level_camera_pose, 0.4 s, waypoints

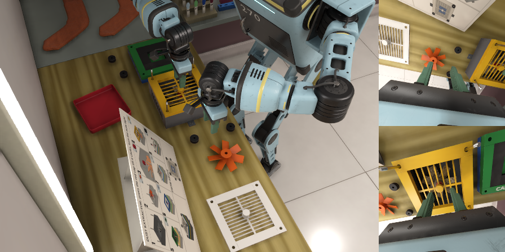R -32 1117 1017, 0 100 1, -38 -1 93, 40. L 69 1055 776, 0 100 0, -38 0 92, 43. Base. Camera 1240, 0 81 59, 100 0 0
R492779504500600501462499593040 L517764444500600500462500592043 B500500500

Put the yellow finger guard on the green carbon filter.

R493788503500600500462500593041
